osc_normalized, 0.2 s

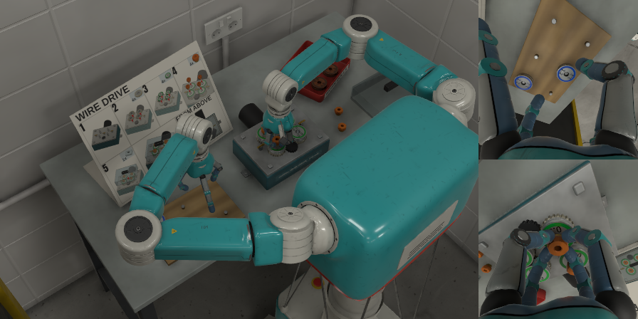R 362 11 120, 0 0 -100, 98 17 0, 20, tips 0 -15 122, 15 0 122, 0 18 123, -19 0 122. L 377 272 149, 1 0 -100, -33 -94 0, 60, tips 0 36 123, 90 0 114, 0 -37 123, -96 0 109. Base. Camera -376 769 1453, 46 -38 -80, -66 -75 -1

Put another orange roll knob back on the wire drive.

[0.003, 0.006, 0.005, 0.007, 0.010, -0.680, 0.92, 0.000, 0.000, 0.000, 0.000, 0.000, 0.000, 0.000, 0.000, 0.000, 0.000, 0.000, 0.000, 0.000, 0.000, 0.000, 0.000, 0.000, 0.000, 0.05, 0.000, 0.000, 0.000, 0.000, 0.000, 0.000, 0.000, 0.000, 0.000, 0.000, 0.000, 0.000, 0.000, 0.000, 0.000]
